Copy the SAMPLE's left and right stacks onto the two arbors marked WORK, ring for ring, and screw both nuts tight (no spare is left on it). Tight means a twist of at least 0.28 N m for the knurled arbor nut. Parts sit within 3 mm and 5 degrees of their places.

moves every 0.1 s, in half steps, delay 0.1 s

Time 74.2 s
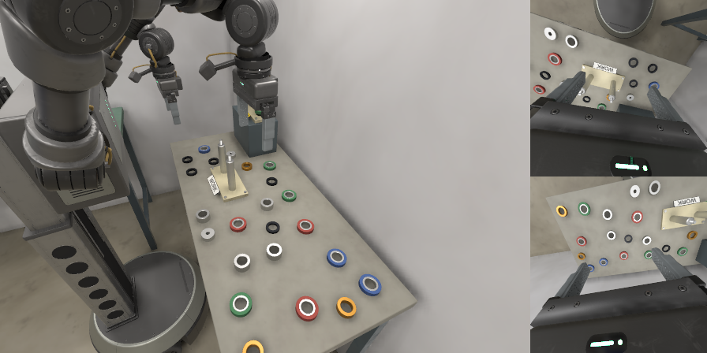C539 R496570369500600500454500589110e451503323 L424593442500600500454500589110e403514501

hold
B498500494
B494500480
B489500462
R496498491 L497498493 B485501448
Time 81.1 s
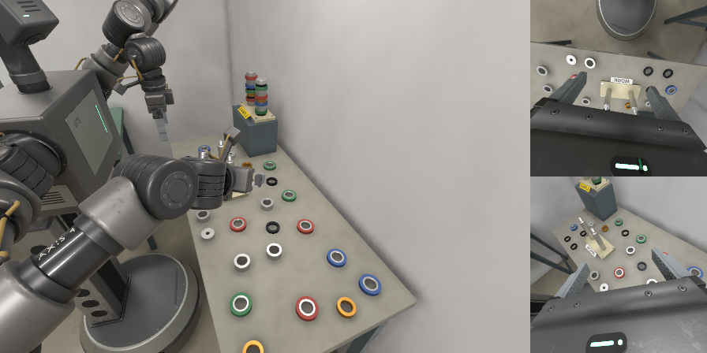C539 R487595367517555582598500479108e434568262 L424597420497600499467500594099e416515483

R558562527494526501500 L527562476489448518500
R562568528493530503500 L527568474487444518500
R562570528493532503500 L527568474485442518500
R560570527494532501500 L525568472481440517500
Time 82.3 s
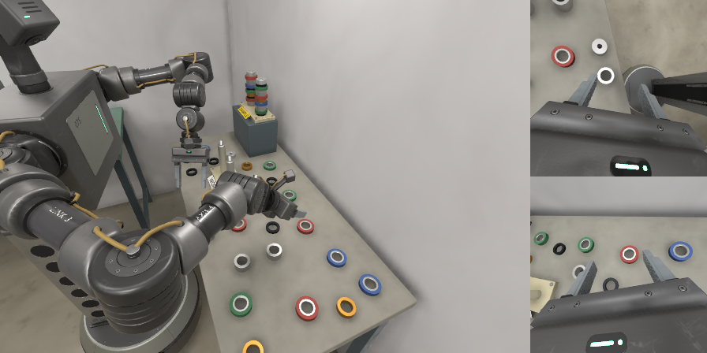C539 R527641384557568547564500423082e463582294 L443642402504583444400499492072e436575501

R555564524495530505500 L529560473475446493500e494594513
R549556521495526503500 L527554476477452492500
R536540517498520502500 L519538483483464491500
R521526510500512502500 L512526492489476494500
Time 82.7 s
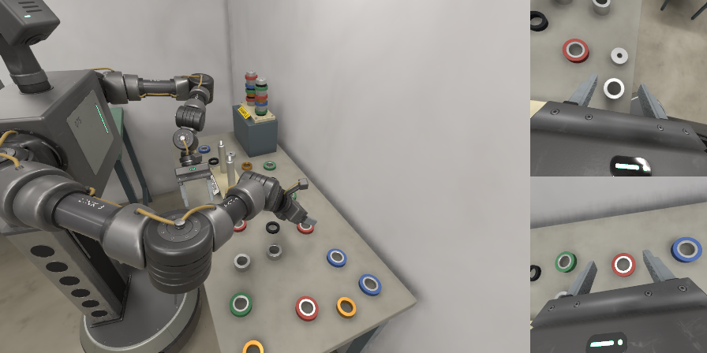C539 R536652388562570535550500413082e468586306 L448652397526574437408499461072e435590502

R511510504 L505510495
R504502501500502500500
L500498498500500498500
hold
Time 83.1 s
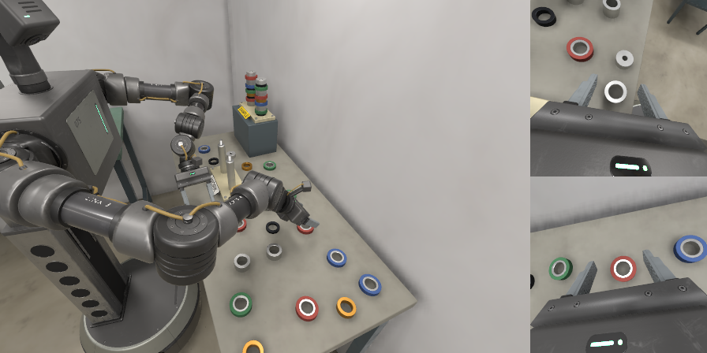C539 R539655389563571533546500411082e470588311 L449655396532571437411500454072e434597502

hold
L498518500500500500493
L498538500
L500546500
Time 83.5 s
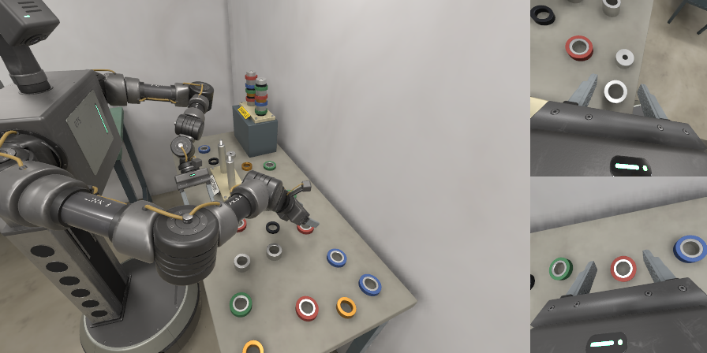C539 R538655389563571533546500411082e470588311 L449658396532571437411500454065e433601502

L500544502
L498532500
L498520500
L500508500
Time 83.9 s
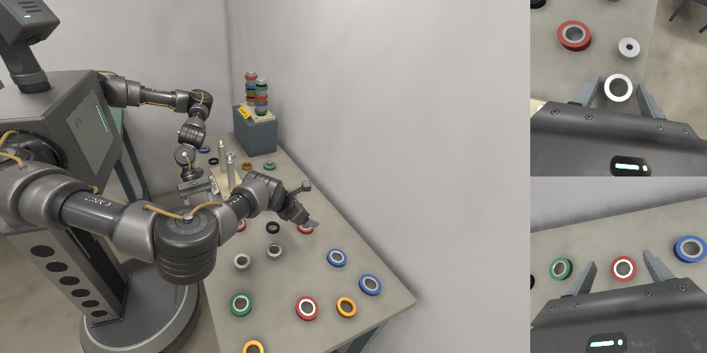C539 R539655389563571533546500411082e470588311 L449665396532571437411500454065e431607503

L500504500500500500472
L500502500
L500502500
hold
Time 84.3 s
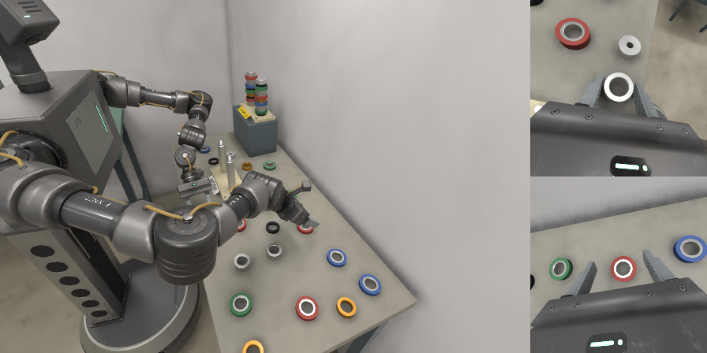C539 R539655389563571533546500411082e470588311 L449666396532571437411500454047e431608503

hold
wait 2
L501490504
L502478511
L502460523
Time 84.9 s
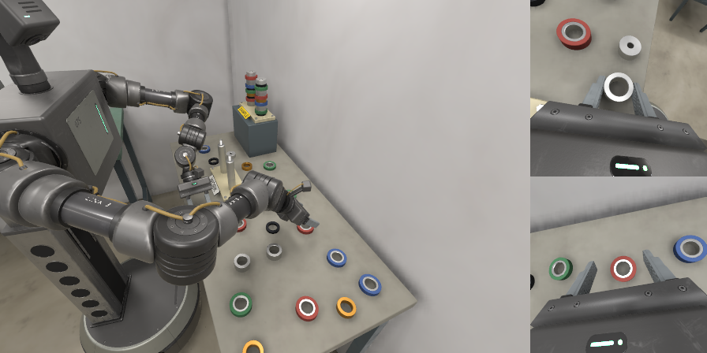C539 R539655389563571533546500411082e470588311 L449665397532571437411500454047e431608503

L503448539500498500500
L508438558500494500500
L511432573500492500500e480428564
L512430581500490500500e471426570
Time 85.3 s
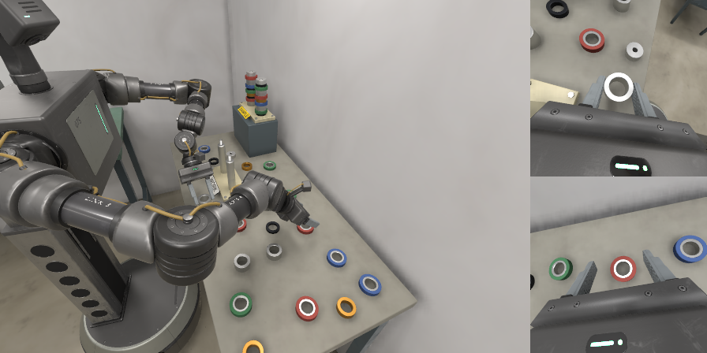C539 R539655389563571533546500411082e470588311 L450654406534571438413500451047e430598510

L511430583500490500500e462430572
R498500500 L511432583500490500500e455432569
L511432583500490500500
L511434583500488500500
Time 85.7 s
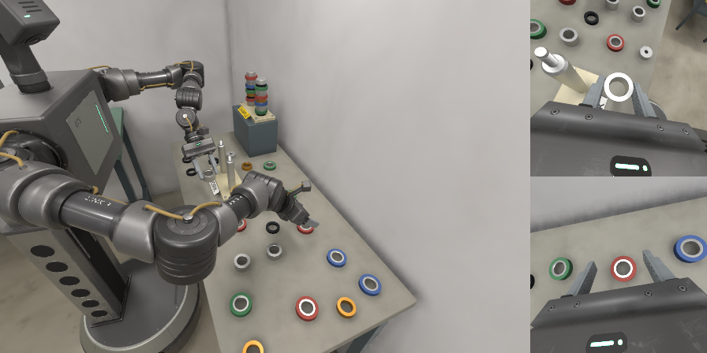C539 R538655389563571533546500411082e470588311 L453639424539571441417500445047e422583525

L511434583500488500500
L513434586500488500500
L513438586500490500500
L514450582500490498500
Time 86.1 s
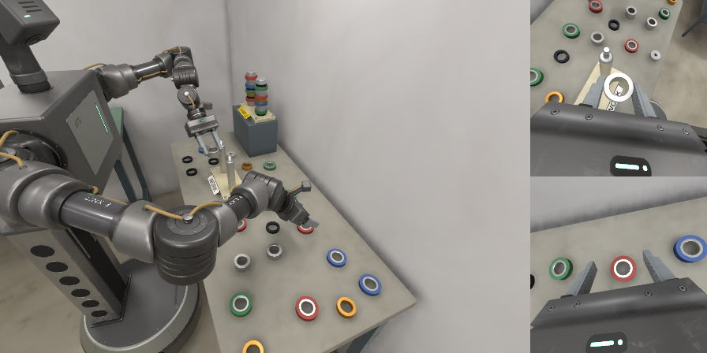C539 R538655389563571533546500411082e470588311 L455624445544571445422500437047e405570541

L515466576500492498500e438480538
L513484561500494500500
L512500545500494500500
L507518528
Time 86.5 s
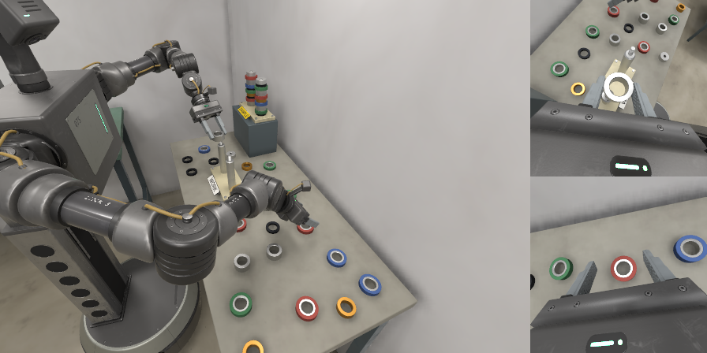C539 R538655389563571533546500411082e470588311 L458620457547571447425500434047e396568547

L505526515500498500500
L503528507
L500528502
L498516500
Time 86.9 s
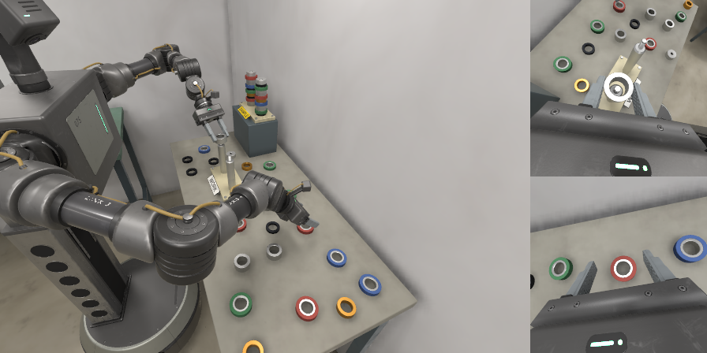C539 R538655389563571533546500411082e470588311 L459626460547571448426500433047e393573549

hold
L500498500
hold
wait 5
R500516498500500500493 L498504500
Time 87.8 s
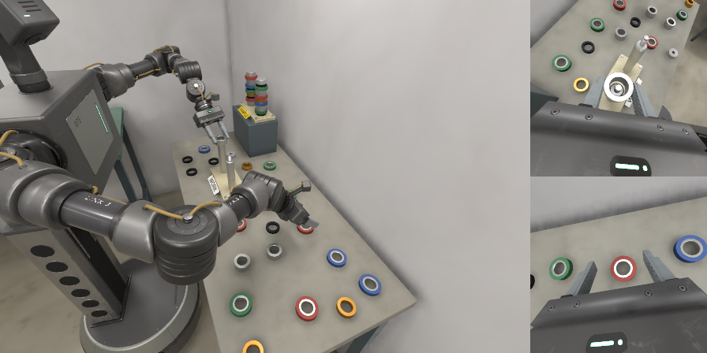C539 R538655389563571533546500411082e470588311 L459627460547571448426500433047e393573549

R502532498 L498510500
R500542500 L498516500
R500540500 L500522500
R498534498 L500532500
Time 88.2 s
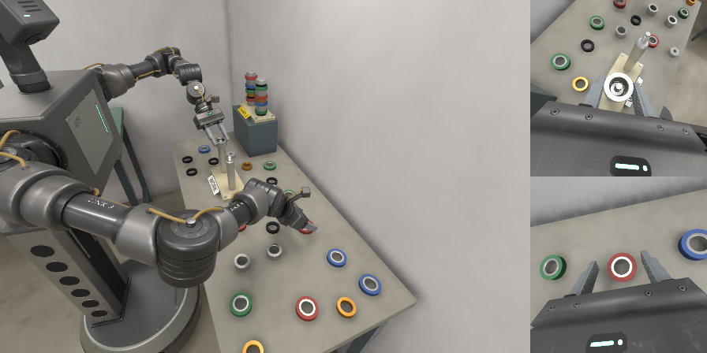C539 R539662389563571533546500411075e469593312 L459630460547571448426500433047e393576549

R498524500 L500542500
R500514500 L498558502
R500506500 L498574502e498544498
R498504500 L498582500
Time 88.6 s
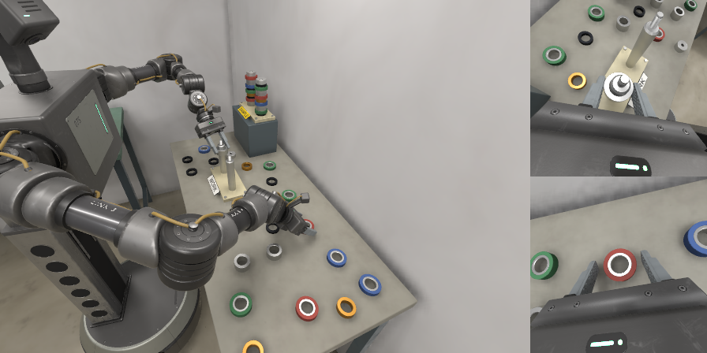C539 R539666389563571533546500411075e469595312 L459640460547571448426500433047e393581549

R498502500500500500472 L500580500
L498568500
R500500500 L498558500
L498540500
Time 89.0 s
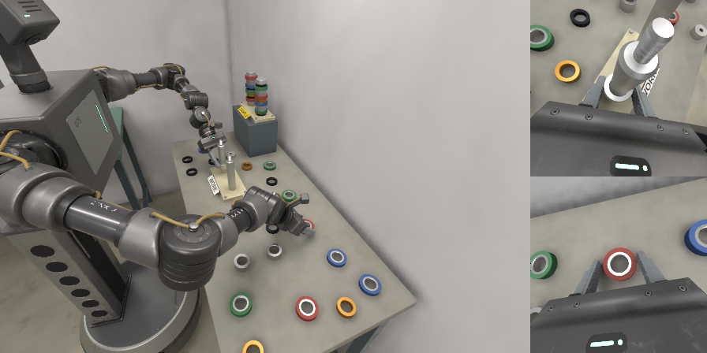C539 R539666389563571533546500411057e469595312 L459658460547571448426500433047e393594548

L500524500
L500514502
L500508500500498500515
hold
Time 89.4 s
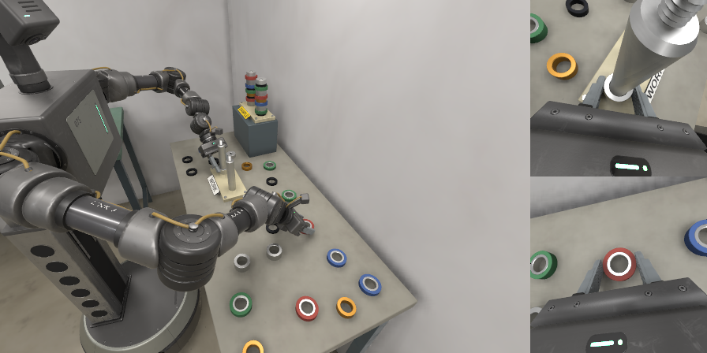C539 R539666389563571533546500411057e469595312 L459662460547571448426500433047e393597547

L498498500
hold
hold
hold
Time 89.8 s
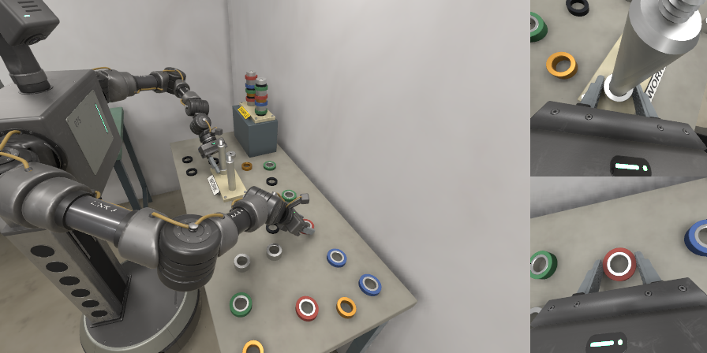C539 R539666389563571533546500411057e469595312 L459662460548571448426500432058e392597547

hold
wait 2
R497490504 L495490505
R493478507 L490480510
R485462514 L483472515500502500500
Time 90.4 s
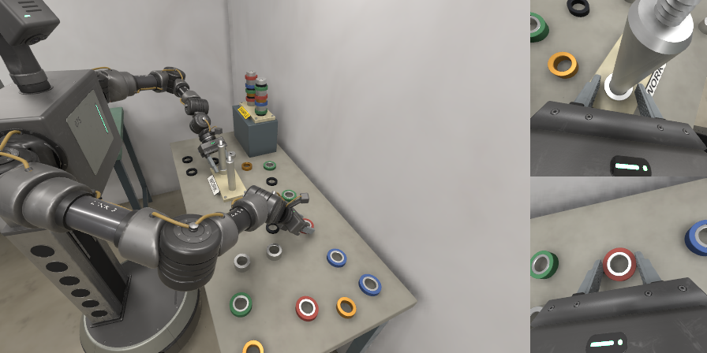C539 R538665390562571533546500411057e469594312 L458660461548571448427500432062e391595549

R474454522500498500500 L476468518
R458446539500496500500 L471470525500504500500
R443444555500496500500 L464476528500506500511
R433442565498494500500e514462535 L454484530500508500500
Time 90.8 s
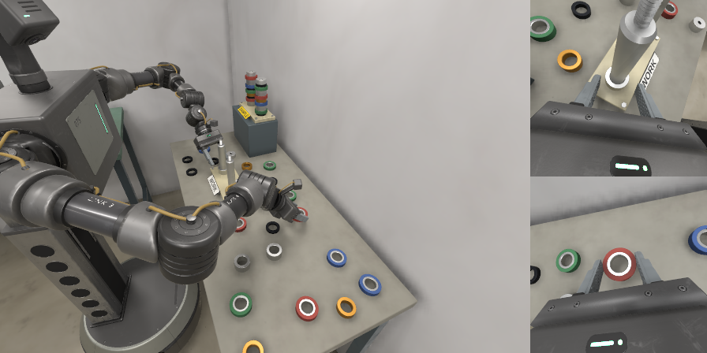C539 R531656396562571534548500412057e470590313 L453655465547571447425500434062e386592551

R429446568500492500500e513462541 L445490533500508500500
R429450568500492500500 L437498533500510500500e431484524
R427454568500494500500 L431506534500512500500
R428454570500494500500 L429508534500514500500
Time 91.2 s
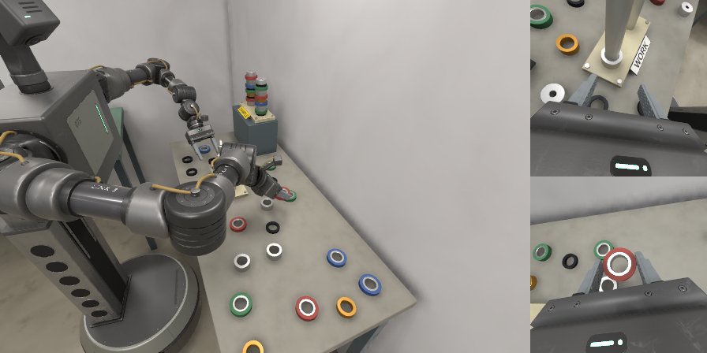C539 R514643412560570538553500415057e473581324 L439653473543571444420500440073e369588558

R426458570500492500500 L425510533500514500500
R426456570500492500500 L425508533500514500500
R425458568498494502500 L423506531500512502500
R424458570498494502500e493440592 L430502530500512502500
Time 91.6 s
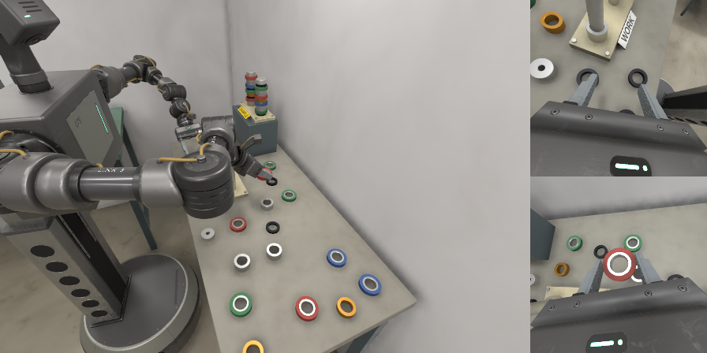C539 R501635425558570540557500418057e474576335 L425655480538571440415501447073e355587560

R424460572500492500500e485422593 L436500527500512500500
R426462570500492500500e475414591 L456500520500508500500
R425462568500492500500e465412591 L471500513500506500500
R425464568500492500500e457420592
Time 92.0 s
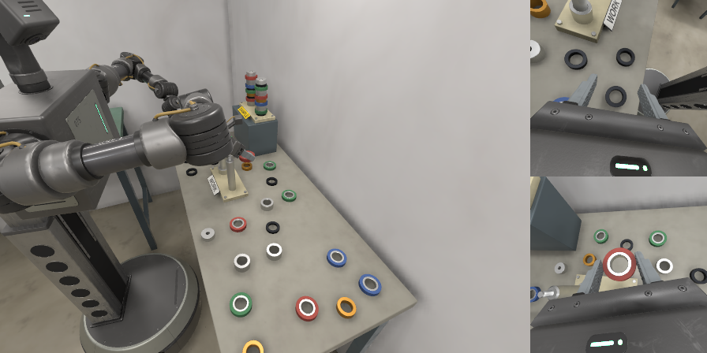C539 R482626442556571544562500421057e469556360 L413655485533571438411501454073e340584560

R425468568500492500500e456440586
R423472567500494502500e448442586 L500498500
R423480565500494500500e444450583
R437492554500494500500
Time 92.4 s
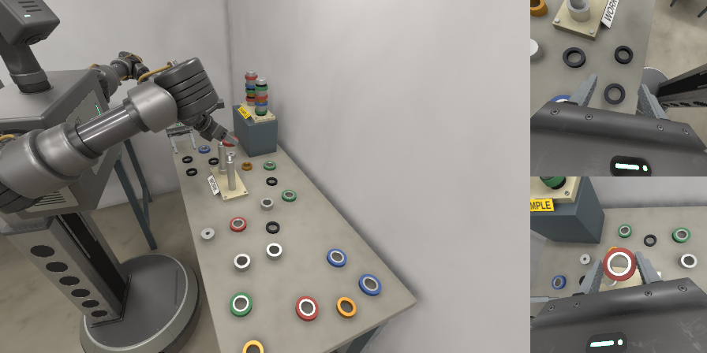C539 R468620455554571546565500424057e461546374 L412655485533571437411500454073e339583560

R452506540500494500500 L500500500
R473518524
R488526510
R495528503
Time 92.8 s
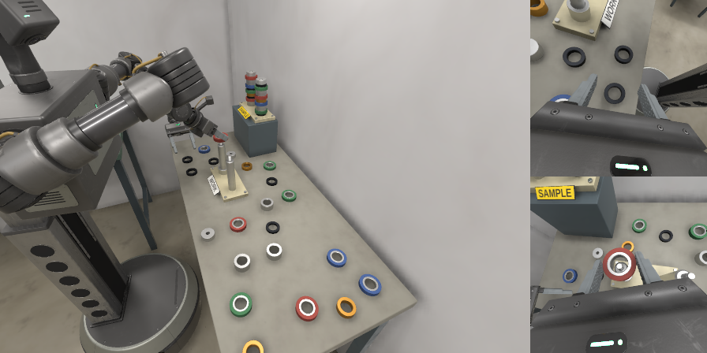C539 R459623462552571547567500426057e455545386 L412655486533571437411500454073e339583560

R496528501
R498516500
R500504498
hold
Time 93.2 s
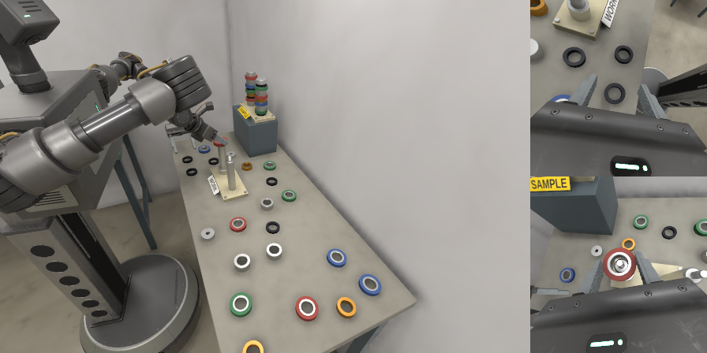C539 R459627463552571548567500426057e455548388 L412655486533571437411500454073e339583560

R500500498
hold
hold
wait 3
R500502498 L500516500500500500493
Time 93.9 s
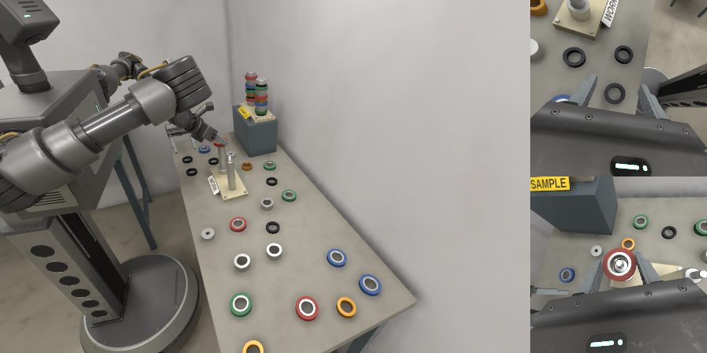C539 R459627463552571548568500426057e455549387 L412655485533571437411500454073e339583560

R500506498 L498532502
R500514498 L498540500
R500522500 L498540500
R500536500 L500534500
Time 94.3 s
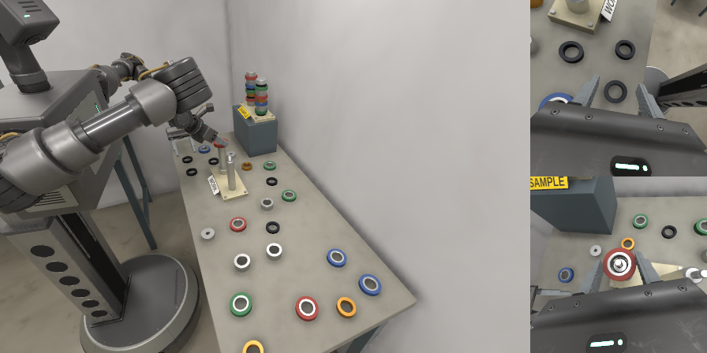C539 R459629462552571548567500426057e456550388 L412660486533571437411500454066e341585560

R500550500 L500524500
R500570500 L500516500
R500584498
R500582500 L500502500
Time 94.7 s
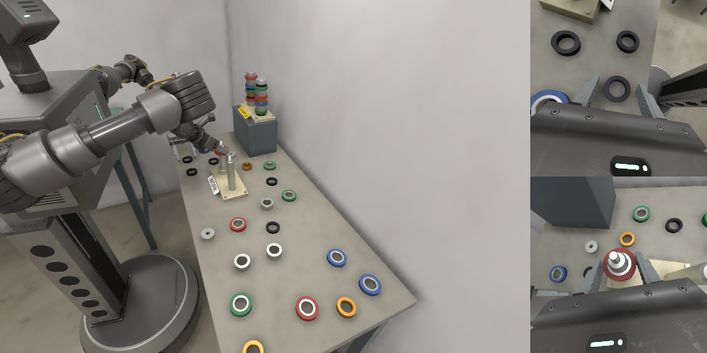C539 R459639462552571547567500426057e457558390 L412666486533571437411500454066e343587560

R500568500 L500502500500500500471
R498546498
R498530498
R500516500e507528495
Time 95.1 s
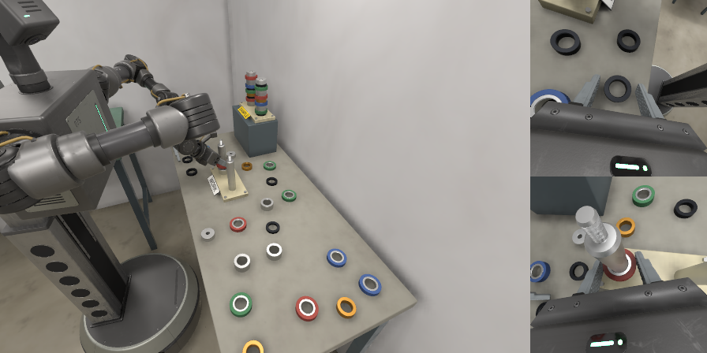C539 R459654462552571548567500426057e458570391 L412667486533571437411500454056e343587560

R500508500500500500515e508528491
L500500498
R500500500
hold
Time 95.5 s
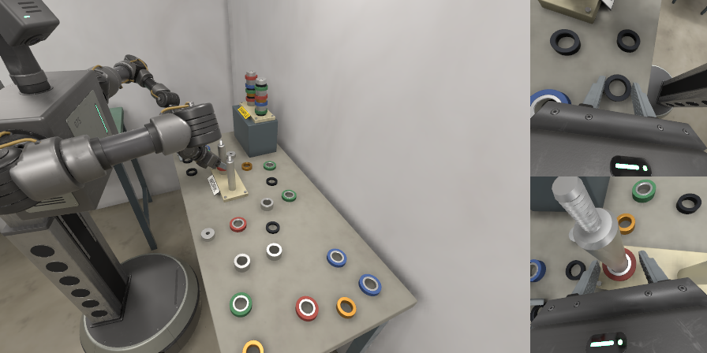C539 R459657462552571548567500426072e459575390 L412667486533571437411500454046e343587560

hold
hold
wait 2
R494496491
R485490481
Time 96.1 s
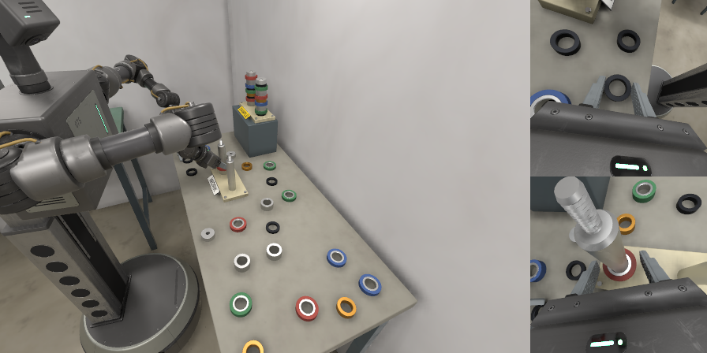C539 R459656462552571548567500426072e459574390 L412667486533571437411500454046e343587560

R479488468
R478488451500502500500
R484488430500504500500e499462496
R493492413500506500500e497450495
